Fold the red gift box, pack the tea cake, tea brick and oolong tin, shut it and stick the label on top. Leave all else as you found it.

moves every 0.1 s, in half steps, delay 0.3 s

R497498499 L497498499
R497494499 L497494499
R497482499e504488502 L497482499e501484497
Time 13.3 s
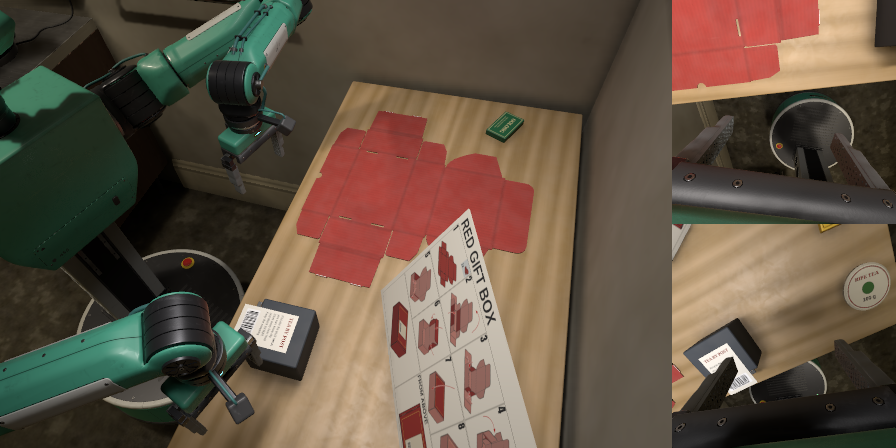C553 R447675305500600500442500418110e358632283 L449675415500600500441500419110e461633507

R497468499e503472501 L497468499e501470497
R496454500e504460502 L496454500e502460496
R496448500e504458502 L496448500e502458496
R497450499e504458502 L497448499e502456496
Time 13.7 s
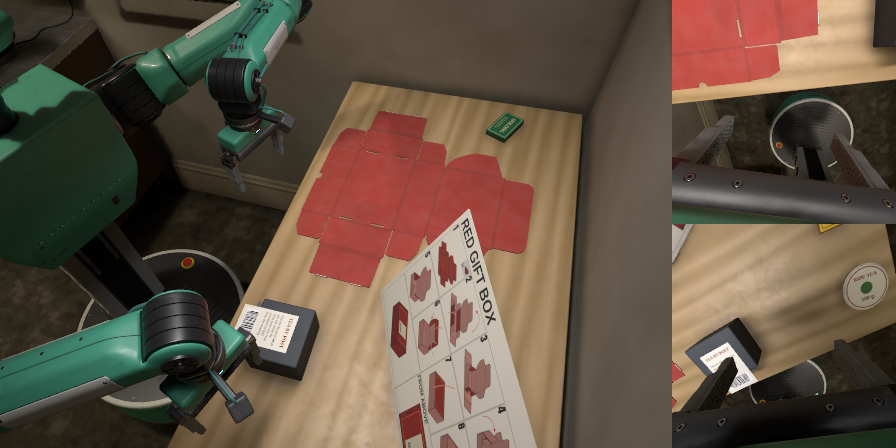C553 R448671305500600500442500418110e358629283 L449671415500600500441500419110e461630507

R497454499e504458502 L498452501e501456497
R497458499e504460502 L498458501e501458497
R498458501e504462502 L497460499e502460496
R498458501e504462502 L497458499e502460496
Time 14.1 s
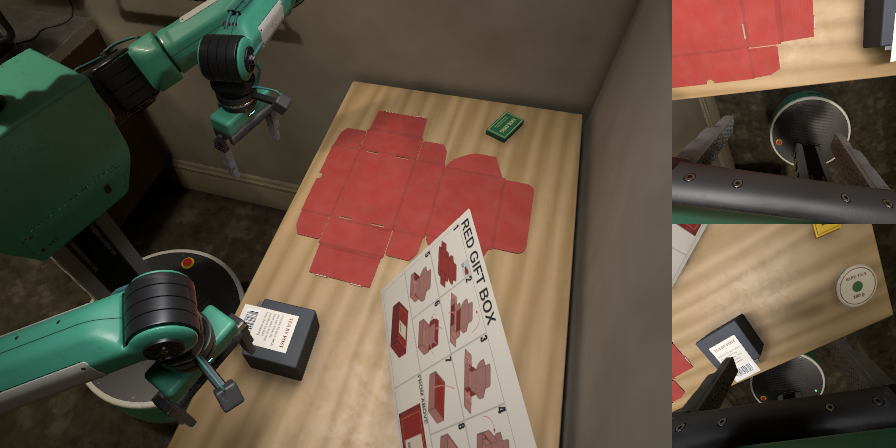C553 R447661305500600500442500418110e358619283 L449661415500600500441500419110e461621506

R497458499e503462501 L497458499e502460496
R496456500e503460501 L496456500e501458497
R496460500e503462501 L496460500e501458497
R497470499e503468501 L497470499e502462499
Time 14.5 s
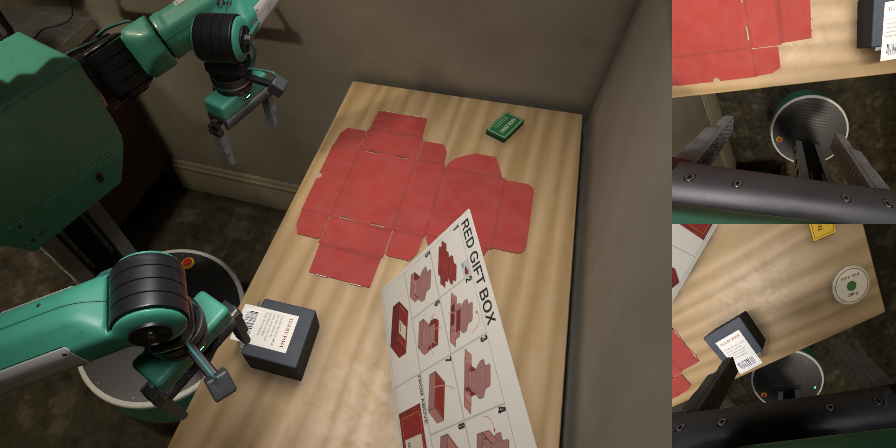C553 R448652305500600500442500418110e358610283 L449652415500600500441500419110e461612506

R497486499e504484500 L497484499
hold
hold
hold
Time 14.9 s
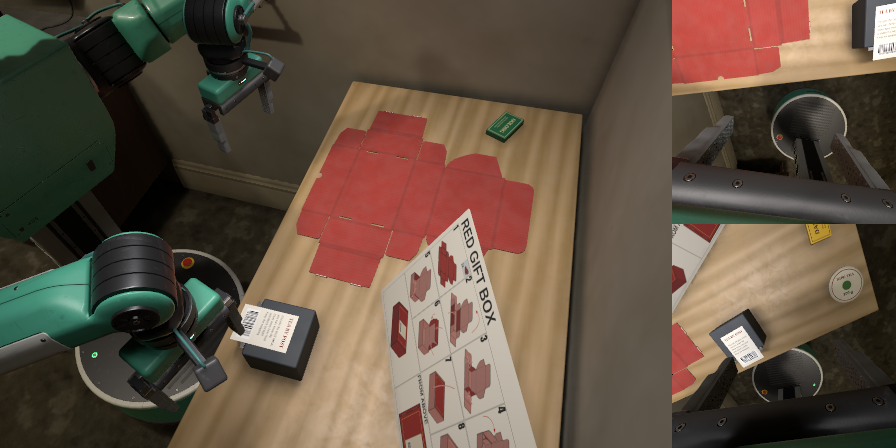C553 R447646305500600500442500418110e358603283 L449646415500600500441500419110e461604507

hold
hold
R498498501502500499500 L497498499
R502500506503502498500
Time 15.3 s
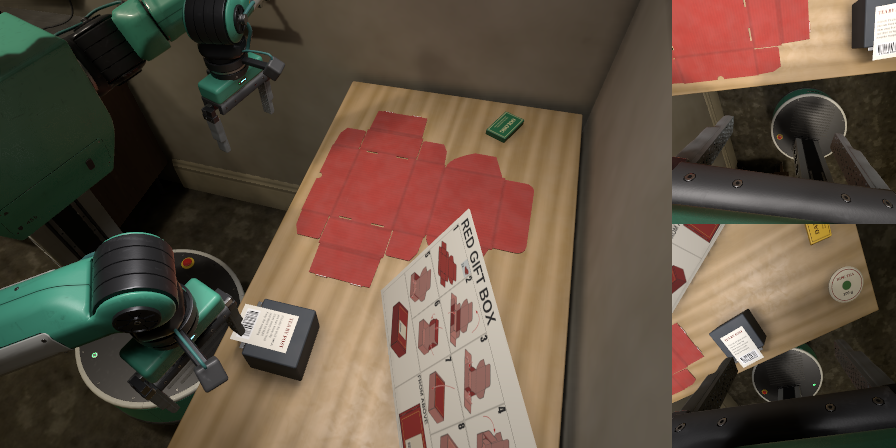C553 R448646305500600500442500418110e358603283 L449646415500600500441500419110e461604507

R505502516508506495500
R509504525514510491500e502506499
R514506534520512490500e499508498
R518504543523516488500e500516496
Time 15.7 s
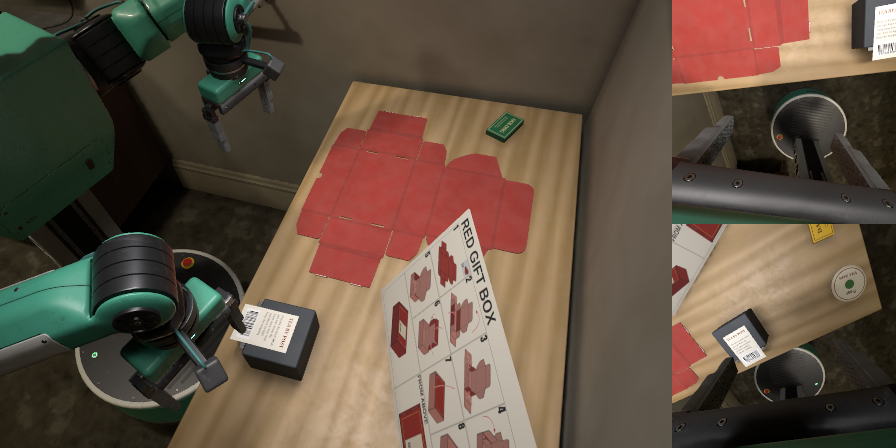C553 R448646307501600503441504420110e358604283 L449646415500600500441500419110e461604507

R521502553529520486500e498518494
R524498561536526486500e496516493
R527492566544530487500e497522492
R530482571549534488500e496528490
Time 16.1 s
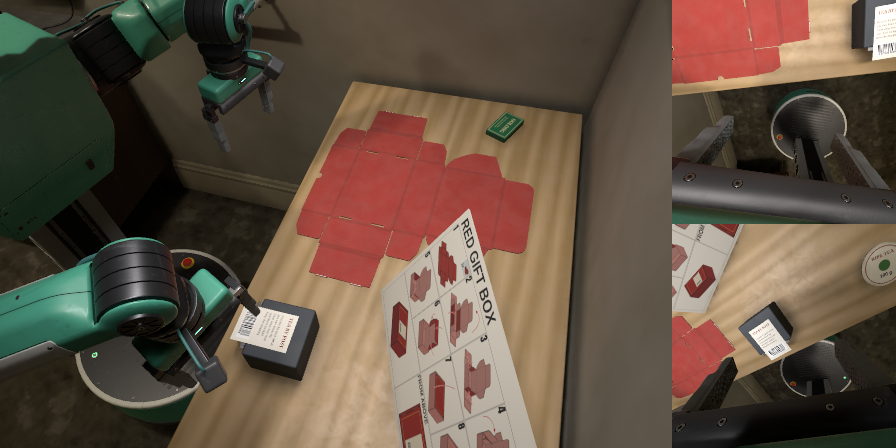C553 R453648316511597520432522430110e357606282 L449646415500600500441500419110e461604507

R532472572556536491500e496530490
R532462572562540494500e494530490
R534450569570546498500e491530489
R534438561578548503500e490536488
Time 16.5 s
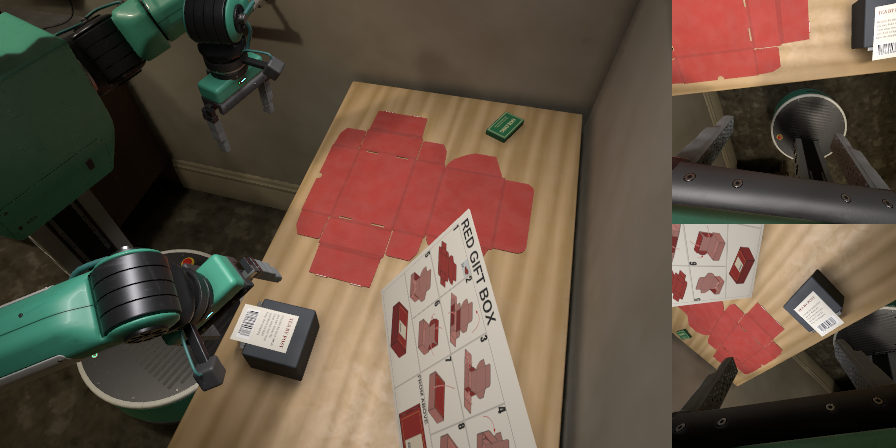C553 R459644331526584548421547461110e356611280 L449646415500600500441500419110e461604507

R535426549584550509500e487536487
R535418532590552514500e487540487
R535414514595550520500e488540489
R535414495600548524500
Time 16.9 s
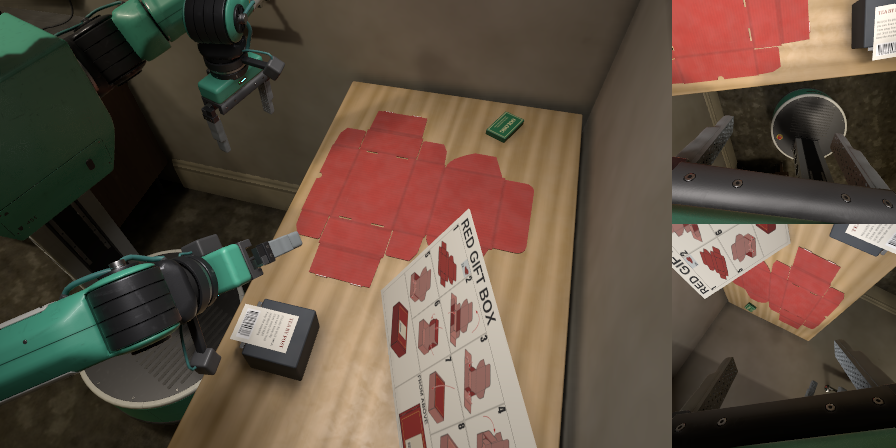C553 R468630345548546575415546527110e353617277 L449646415500600500441500419110e461604507

R534422476604548529500
R531432464604544529500
R529446456600542527500
R523464450596538525500
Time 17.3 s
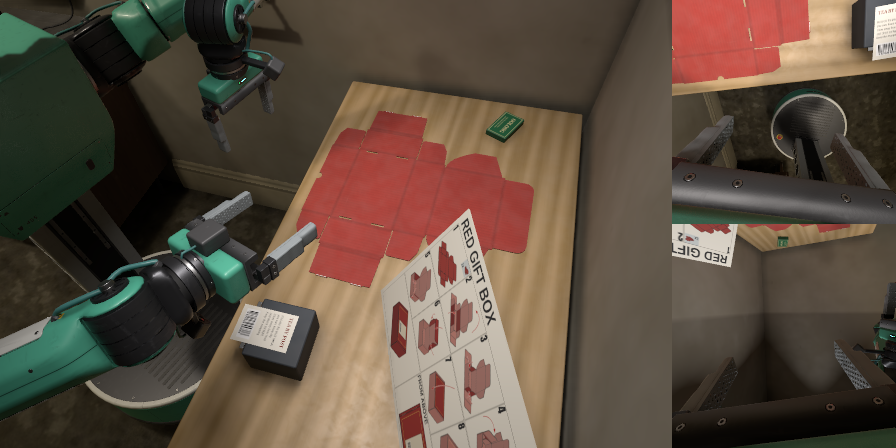C553 R475615344568508573427499568110e350624275 L449646415500600500441500419110e461604507

R517480449593536524500
R512498445590536526500
R505516440588536527500
R498532437587536525500e496558505
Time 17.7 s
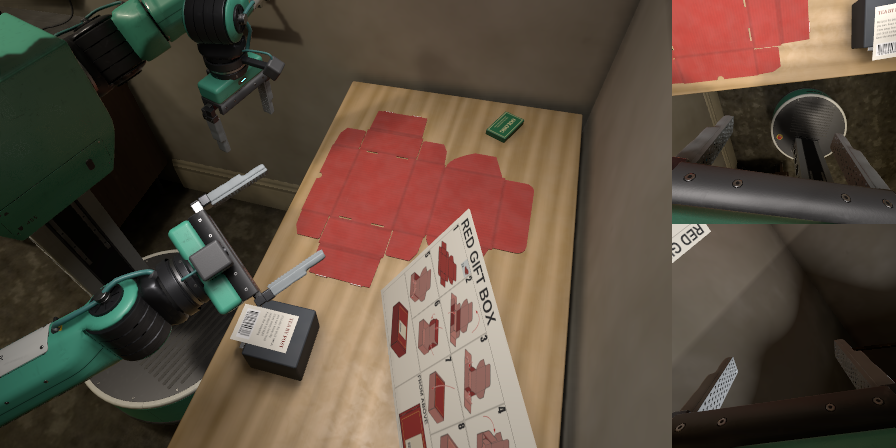C553 R481606334587481546454436561110e349634274 L449646415500600500441500419110e461604507

R489550438585536527500e501556509
R481562441584536528500e498552508
R472574444582536529500e495546508
R465580444583538530500e493534504
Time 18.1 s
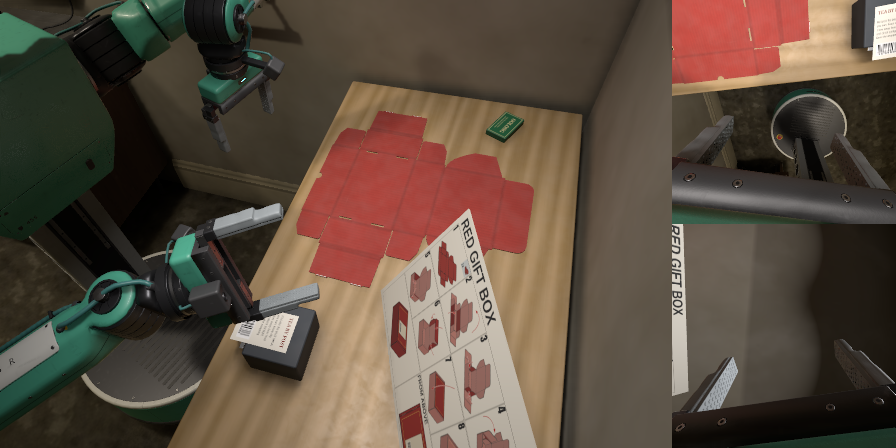C553 R481615319599486504486401508110e348645274 L449646415500600500441500419110e461604507

R455582441587540533500e491520501
R448578440590544533500e490502495
R440574446591548532500e490488492
R433566455586548531500e489480490
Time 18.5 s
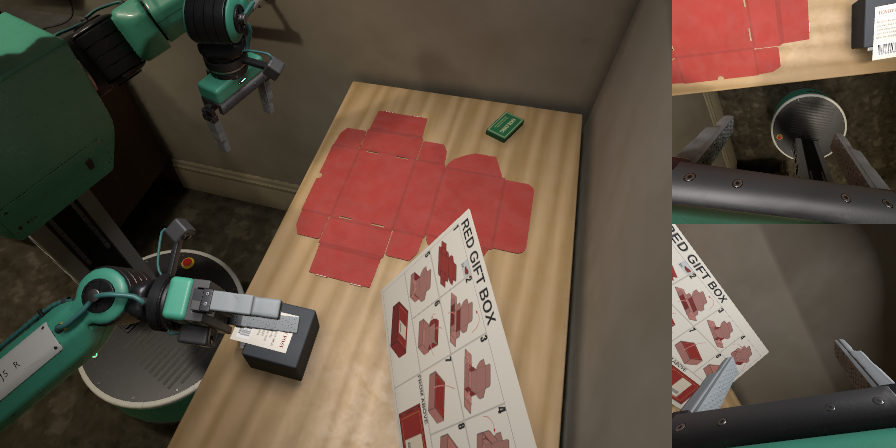C553 R476630308597513480502410456110e346652275 L449646415500600500441500419110e461604507

R426556466579550531500e488476489
R421548476570550532500e492474491
R420540486560548531500e493478493
R422530493551544529500e490478492
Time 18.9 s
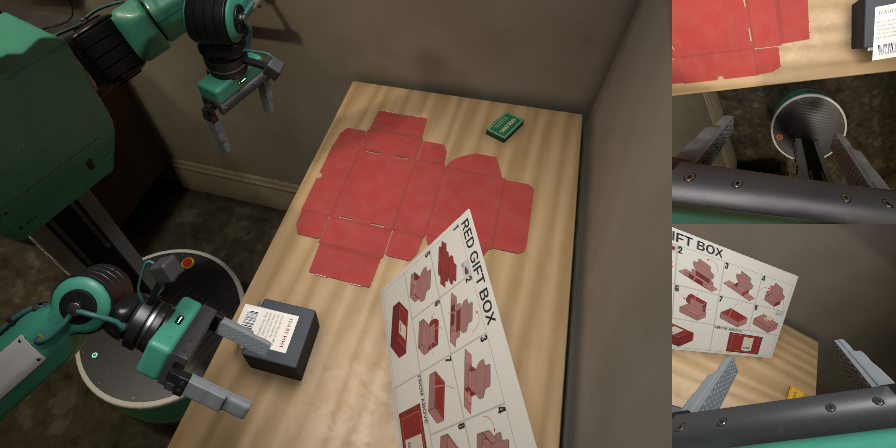C553 R462646298579552469495455411110e343649272 L449646415500600500441500419110e461604507

R423522499544542529500e493476493
R426516502537538529500e494480494
R431510503530534526500e491484494
R437504505524530523500e495486496
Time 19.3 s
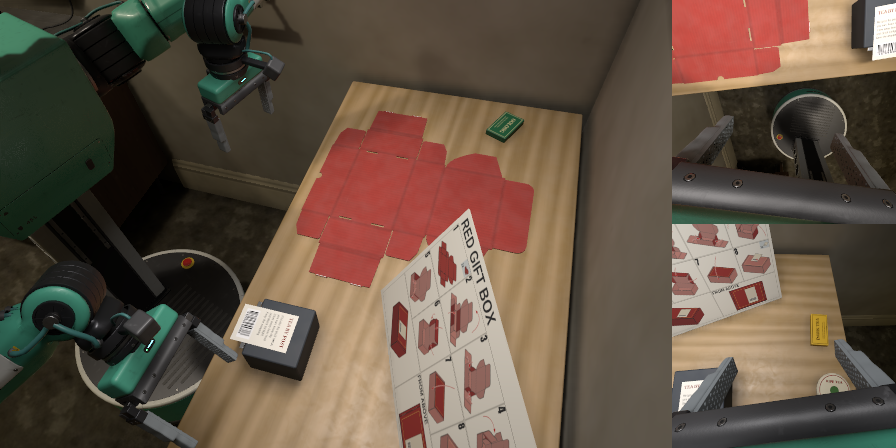C553 R446653296554580473470489405110e340644270 L449646415500600500441500419110e461604507

R444500505520526520500e499488498
R456498504515522516500e499490498
R464496504510518512500e499492498
R473496503506512510500e503494501
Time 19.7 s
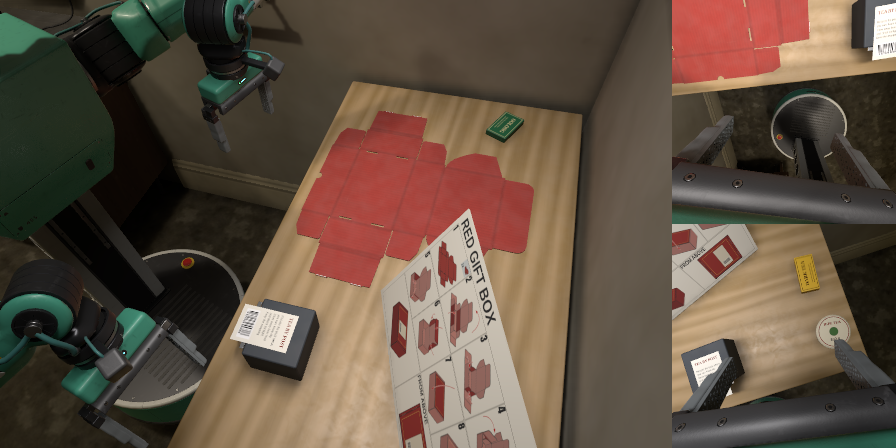C553 R431655297532593480449500414110e338642269 L449646415500600500441500419110e461604507

R482496502504506507500e500498500
R491498501502502503500e500500500
R496500500
hold
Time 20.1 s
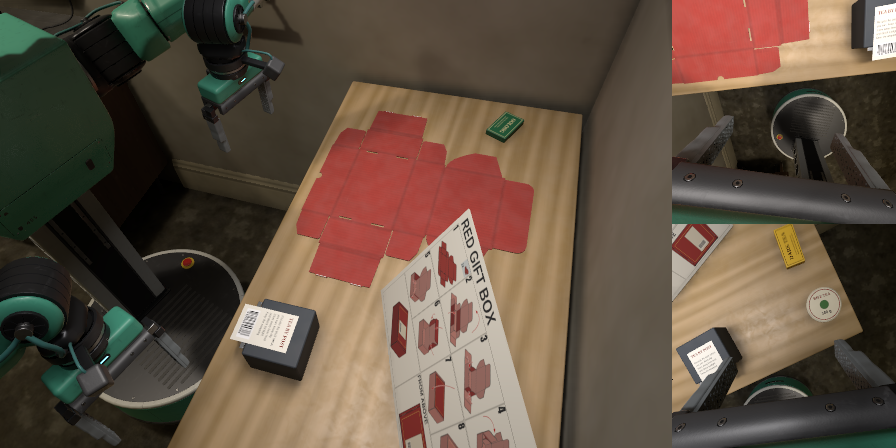C553 R427655298525595482442500418110e337640269 L449646415500600500441500419110e461604507

hold
R497498499
hold
hold
R496496500
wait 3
